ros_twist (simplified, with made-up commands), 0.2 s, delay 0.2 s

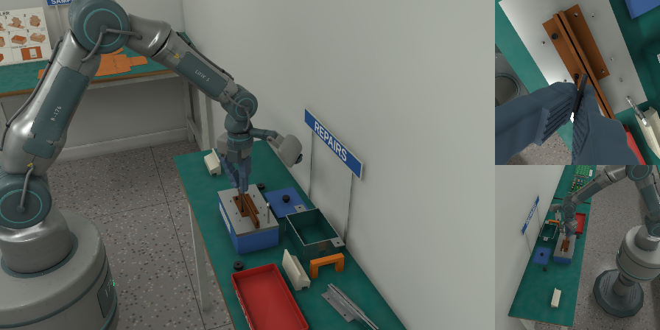R 534 157 166, -1 -1 -100, 83 -56 0, 3. Base. Camera 438 -901 898, 9 84 -53, 99 -13 -3

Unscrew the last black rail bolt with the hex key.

twist: {linear: {x: 0.000, y: 0.001, z: -0.002}, angular: {x: 0.00, y: 0.00, z: 1.09}}
gripper: {position: 0.000}
cmd_vel: {linear: {x: 0.000, y: 0.000}, angular: {z: 0.00}}
